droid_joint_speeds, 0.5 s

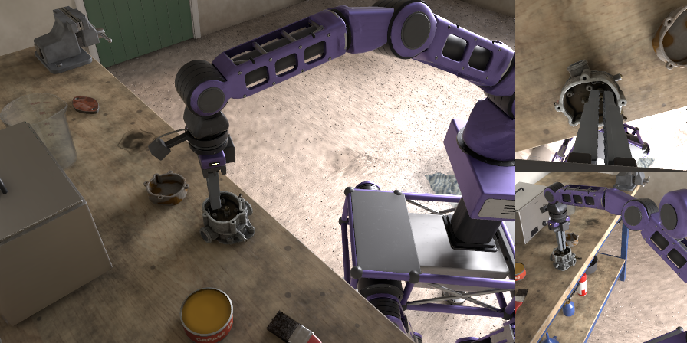R joints -18 58 20 44 -18 81 -170, 625 285 968, 0 -2 -100, 37 -93 1, 5. Torso joints 90. Camera 490 824 1548, 7 -73 -68, -100 -10 0

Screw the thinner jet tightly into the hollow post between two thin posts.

[0.00, -0.02, 0.00, 0.02, 0.00, -0.01, 0.01, 1.00, 0.000]
